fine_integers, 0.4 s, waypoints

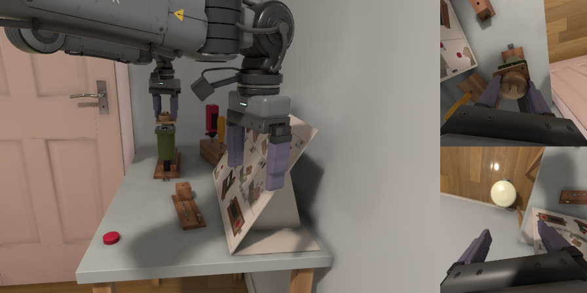R 253 -240 240, 0 0 -100, 0 100 0, 94. L 316 338 217, 0 0 -100, -65 76 0, 51. Base. Camera -11 -576 414, 49 82 -31, 86 -51 2
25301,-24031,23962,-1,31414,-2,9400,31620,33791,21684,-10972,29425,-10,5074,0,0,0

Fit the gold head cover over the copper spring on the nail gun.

25317,-24040,23915,-1,31415,0,9400,31275,33994,20884,-10442,29613,-18,4086,25,-1,4
